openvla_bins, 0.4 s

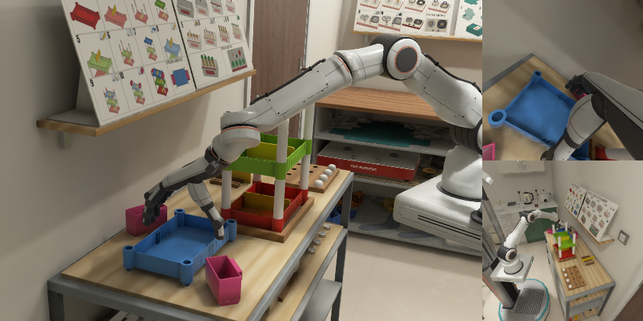R -140 164 1345, -3 95 32, -92 -14 36, 136, tips 21 -30 167, 30 163 168, 6 163 169, -18 164 164, -40 161 136. Base. Camera 667, 3 -95 -31

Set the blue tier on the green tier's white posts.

126 135 130 127 129 130 255 128 128 128 128 128 128 128 128 128 128 128 128 128 128 128 128 128 128
